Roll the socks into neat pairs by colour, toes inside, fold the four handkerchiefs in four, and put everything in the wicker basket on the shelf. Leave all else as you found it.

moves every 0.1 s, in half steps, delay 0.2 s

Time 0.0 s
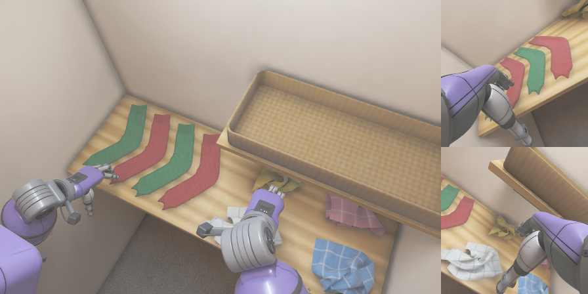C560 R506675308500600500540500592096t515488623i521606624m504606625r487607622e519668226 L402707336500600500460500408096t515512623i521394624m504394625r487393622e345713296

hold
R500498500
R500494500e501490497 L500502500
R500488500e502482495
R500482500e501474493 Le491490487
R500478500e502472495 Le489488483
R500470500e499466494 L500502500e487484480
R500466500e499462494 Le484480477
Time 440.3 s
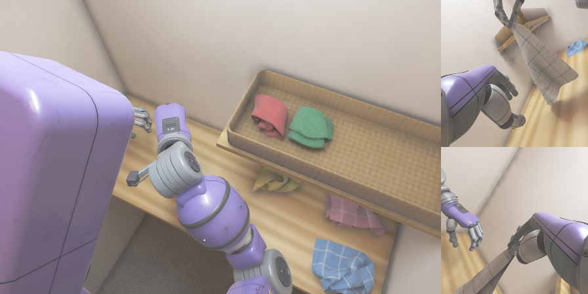C560 R458654355492590543484456588000t516552620i523559626m505552623r488552622e508673277 L427691376547588507413547487041t515481624i521425626m504425626r487425622e357676307

hold
hold
hold
hold
hold
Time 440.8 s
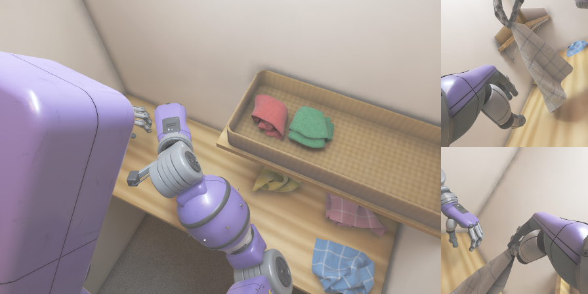C560 R458654355492590543484456588000t516552620i523559626m505552623r488552622e508673277 L427691376547588507413547487041t515481624i521425626m504425626r487425622e357676307

hold
hold
hold
hold
hold
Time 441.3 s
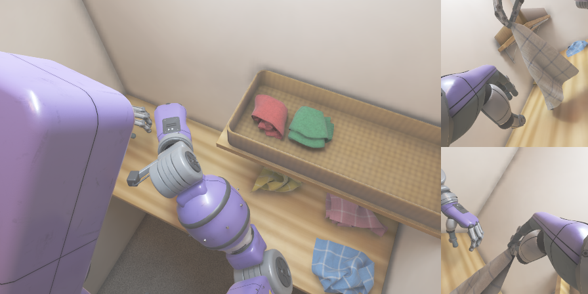C560 R458654355492590543484456588000t516552620i523559626m505552623r488552622e508673277 L427691376547588507413547487041t515481624i521425626m504425626r487425622e357676307

hold
hold
hold
hold
hold
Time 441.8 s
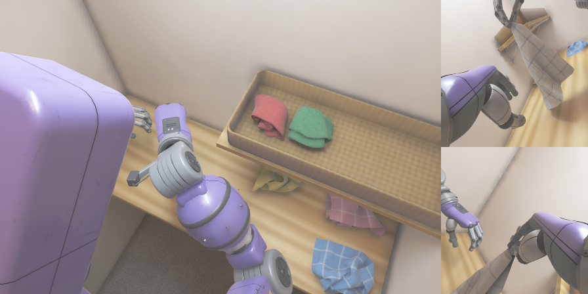C560 R458654355492590543484456588000t516552620i523559626m505552623r488552622e508673277 L427691376547588507413547487041t515481624i521425626m504425626r487425622e357676307

hold
hold
hold
hold
hold
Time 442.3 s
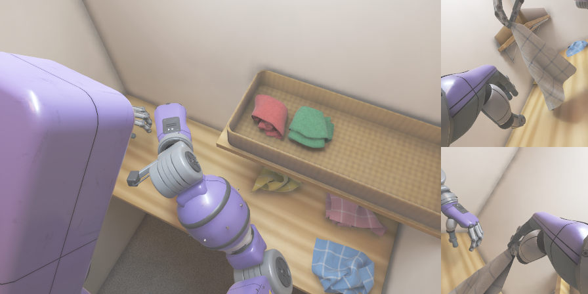C560 R458654355492590543484456588000t516552620i523559626m505552623r488552622e508673277 L427691376547588507413547487041t515481624i521425626m504425626r487425622e357676307

hold
hold
hold
hold
hold
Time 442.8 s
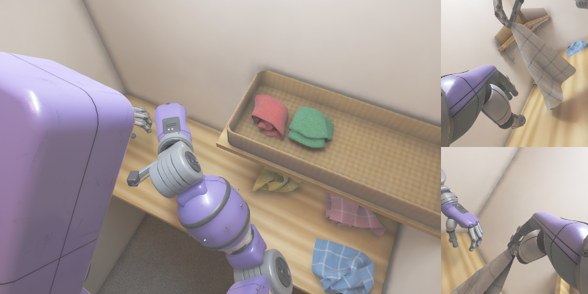C560 R458654355492590543484456588000t516552620i523559626m505552623r488552622e508673277 L427691376547588507413547487041t515481624i521425626m504425626r487425622e357676307

hold
hold
R498500505500506500500 L498502497493492492500
R497500511498510501500e497490515 L497506495487484485500
R494500515497514499500e500484521 L497508490482478480500
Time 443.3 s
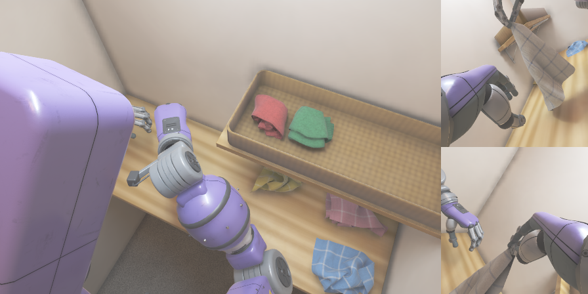C560 R458654355492590543484456588000t516552620i523559626m505552623r488552622e508673277 L427691376547588507413547487041t515481624i521425626m504425626r487425622e357676307

R497500515497514499500e500482521 L497506490482478480500
R496498514498514501500e497484520 L497506490482480480500
R496500514498514501500e496486518 L497508490482480480500
R496500514500514500500e490488519 L497508490484480479500
R497500515497514499500e484492516 L499506489484480479500
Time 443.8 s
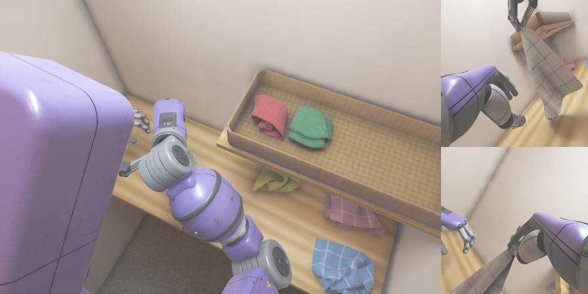C560 R457655359496591542494458590000t516552620i523559626m505552623r488552622e507670282 L427692374559581504425556466041t515481624i521425626m504425626r487425622e358680298

R497500515497514499500 L499508489482480480500
R494498515498514501500 L497506490483480482500
R494502515498514501500 L497510490483480482500
R496500514498514501500 L499508489484478479500
R496498514500512500500 L500506488484480479500
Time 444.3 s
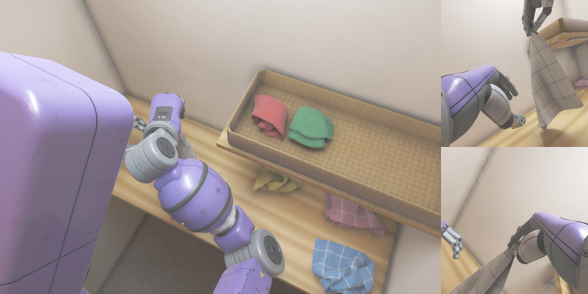C560 R456655363502591541506459591000t517552620i523559626m505552623r488552622e502667287 L426694371572569504445561443041t515481624i521425626m504425626r487425622e362685285

R497500515499512498500 L498508488483480482500
R497500515497514499500e488486519 L499508489483480482500
R497500515498514501500e493482520 L499508489484478479500t500501500r500499500
R496500514498514501500e495480519 L499506489484480479500
R496498514498514501500e493478520 L499506489483480482500e516504459
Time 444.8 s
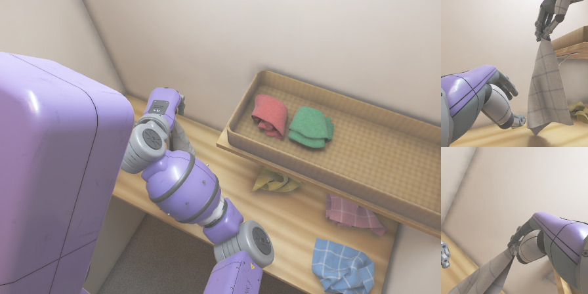C560 R456655366506592539516461591000t517552620i523559626m505552623r488552622e498666290 L426695368581558509465559427041t515481624i521425626m504425626r487425622e366688276

R496498514498514501500e492478518 L499508489483480482500e503498461
R497500515497514499500e492478518 L499510487482480480500e493494460
R497500515497514499500e492478518 L498506488484480479500e488492463
R497500515498514501500e492478518 L500506488484480479500e489492465
R497500515498514501500e491478517 L500508488484478479500e490492466
